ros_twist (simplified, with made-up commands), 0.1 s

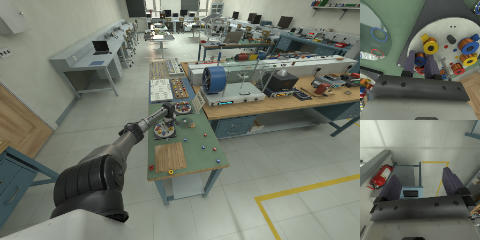R 363 -513 478, 0 0 -100, 0 100 0, 94. L 352 736 33, 0 -1 -100, -99 -16 0, 24. Base. Head 69 45. Camera 189 77 752, 25 67 -70, 93 -36 0

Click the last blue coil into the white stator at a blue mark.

right_twist: {linear: {x: 0.000, y: 0.000, z: 0.000}, angular: {x: 0.00, y: 0.00, z: 0.00}}
right_gripper: {position: 0.094}
left_twist: {linear: {x: 0.000, y: 0.000, z: -0.065}, angular: {x: 0.00, y: 0.00, z: 0.00}}
left_gripper: {position: 0.000}
cmd_vel: {linear: {x: 0.000, y: 0.000}, angular: {z: 0.00}}
head: {pan: 0.00, tilt: 0.00}
